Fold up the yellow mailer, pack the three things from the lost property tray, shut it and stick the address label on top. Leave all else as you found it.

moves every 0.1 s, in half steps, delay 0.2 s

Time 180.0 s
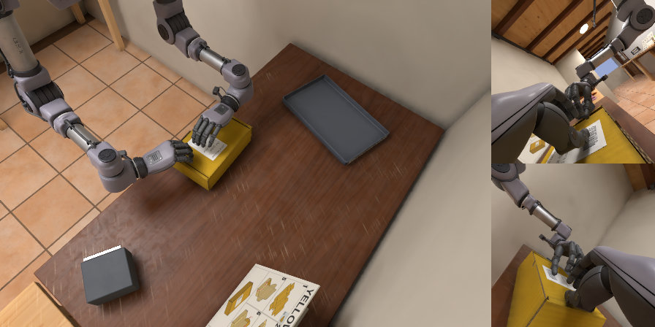C561 R461720376561571535562430536011t514536624i522562626m505561626r488561621l469562609e361685401 L474718387459571442541571558028t526474623i522431625m505431625r487430621l467430609e449683480

L547512475t489522502
Rt500485503 L535512484t487523502
Rt500485503 L524514493t486523502
R496500502 L514508499t486524502
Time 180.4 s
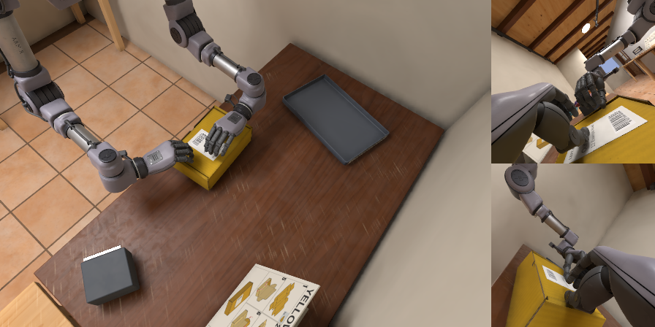C561 R461720376561571535562430536012t515535623i522562626m505561626r488561621l469562609e361685401 L485718380459570442540571558026t526473623i522431625m505431625r487430621l467430609e460679472

R496490502t500484503 L506496502t485525501
R496476502 L502480504t484524500
R498462502 L500466504
R500464502t500502500 L500468502t493513499
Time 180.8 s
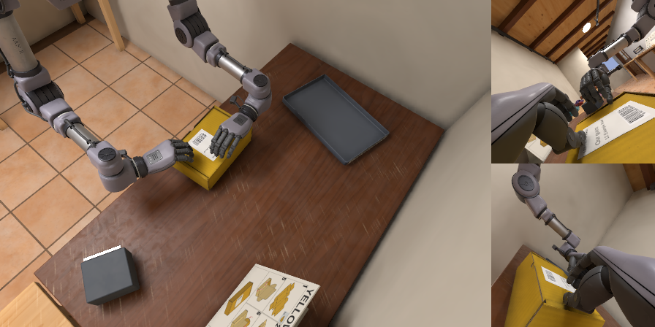C561 R461718376561571535562430536017t515529625i522562626m505561626r488561621l469562609e360685401 L488717378459571442540571558030t517476624i522431625m505431625r487430621l467430609e463678471

R500480502t500510498 L500480500t502495501
R500496500t500512498 L500496500t509484501
Lt509482501
Lt507487500
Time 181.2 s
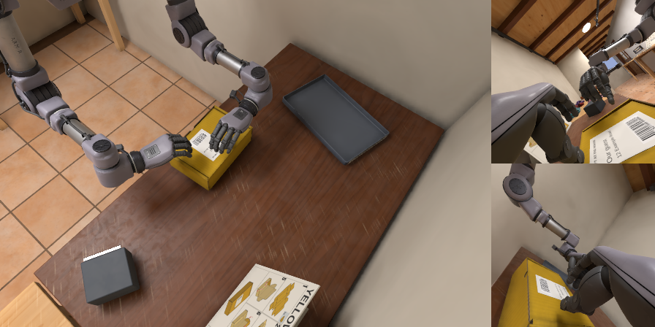C561 R461712376560572535562430536023t515524626i522562626m505561626r488561621l469562609e359685401 L488711379460571442541571558048t505494624i522431625m505431625r487430621l467430609e462679472

hold
hold
R502502500
hold
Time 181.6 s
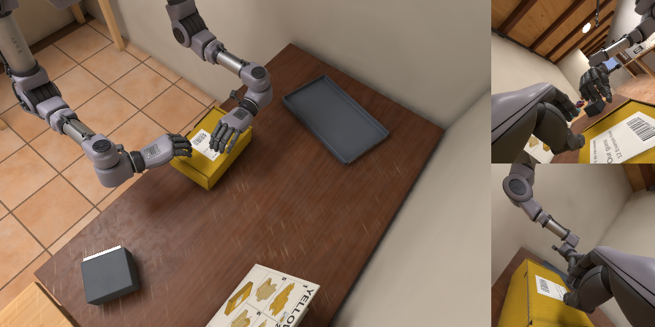C561 R461712376561572535562430536015t515532625i522562626m505561626r488561621l469562609e359685401 L488711379460571442541571558030t515476625i522431625m505431625r487430621l467430609e462679472

hold
hold
R495486490t500497500i500503500m500503500r500504500l499503500 L509482519t500503500i500497500m500497500r500497500l499498500
R487472479500498500500t500494500i501506500m500507500r499507500l499507500 L522464539t500506500i501494500m500494500r499494500l499494500
R486466469500492502500t500491500i501509500m500510500r499510500l498509500 L529464560502498500500t500509500i501491500m500491500r499491500l498491500
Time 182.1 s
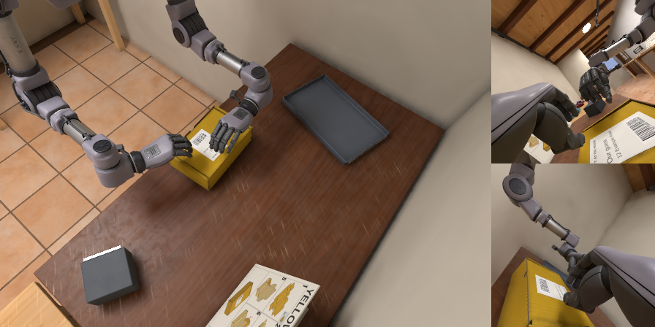C561 R461712376561572535562430536015t515532625i522562626m505561626r488561621l469562609e359685401 L488711379460571442541571558030t515476625i522431625m505431625r487430621l467430609e462679472

R490466463500486502500t500489500i501511500m500511500r499511500l498510500 L530470576502496500500i501492500m500492500
R496470462498482502500t500488500i501511500m500511500r499511500l498511500 L531476584502496500500
R498476464498480502500i501509500m500508500r499508500 L531480586502496498500i500498500r500498500
R498478464500478502500l499505500 L531482588502494498500t500501500
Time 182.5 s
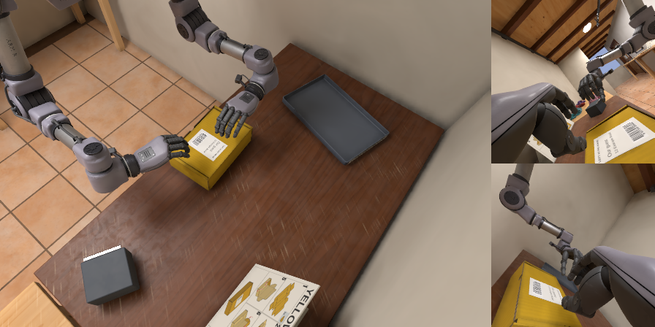C561 R458705370558572538560431540032t515523625i523570626m505571626r487571621l467571609e357683393 L494704391461572442540570559046t515483625i523422625m505422626r486422621l465421609e464681484

R500480466500480502500 L529484586502494500500
R500480466498480502500 L531484588502496500500
R500480468498480502500 L531484586502496500500
R502484472498482502500 L526486574
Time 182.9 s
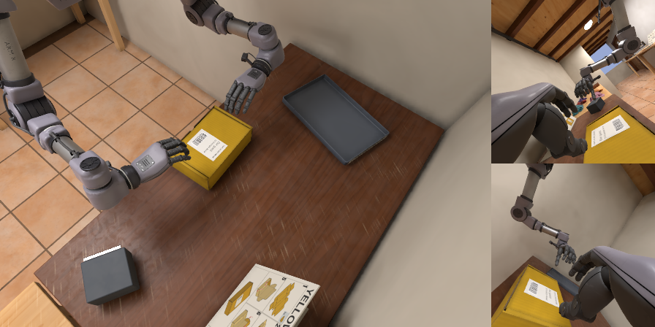C561 R457700362550573546554432549049t515515625i523579626m505579626r486579621l465580610e364679381 L501699410465573442538568563049t515485625i523421625m505420626r486420621l465420609e470680505

R501490480500486502500 L519490555500498500500
R499494488 L510494531
hold
hold
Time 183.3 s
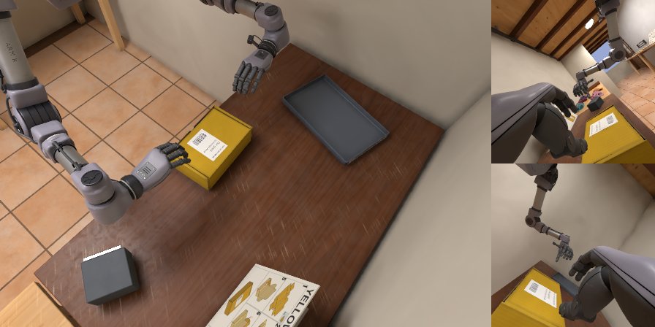C561 R457696356543574551548433557049t515515625i523579626m505579626r486579621l465580610e372675373 L506696426467574442537567564050t515485625i523421625m505420626r486420621l465420609e476673524

hold
hold
hold
hold
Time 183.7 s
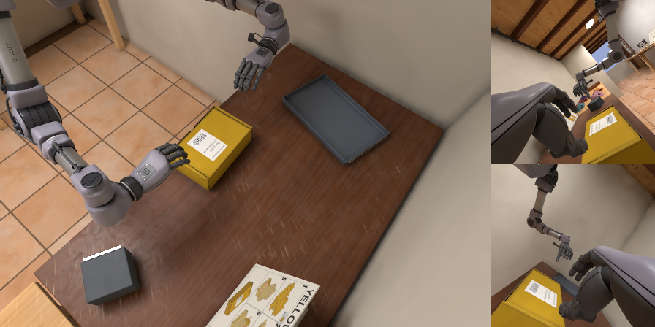C561 R457696356543574552548433557049t515515625i523579626m505579626r486579621l465580610e372674372 L507696427466574442537567564050t515485625i523421625m505420626r486420621l465420609e477672525

hold
hold
hold
hold
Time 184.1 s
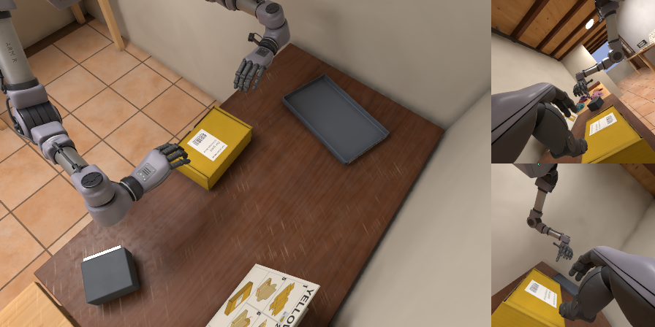C561 R457696356543574552548433557049t515515625i523579626m505579626r486579621l465580610e372674372 L507696427466574442537567564050t515485625i523421625m505420626r486420621l465420609e477672525

hold
hold
hold
hold
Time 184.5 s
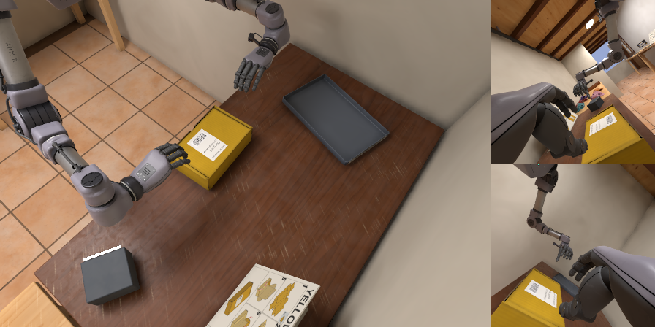C561 R457696356543574552548433557049t515515625i523579626m505579626r486579621l465580610e372674372 L507696427466574442537567564050t515485625i523421625m505420626r486420621l465420609e477672525

done
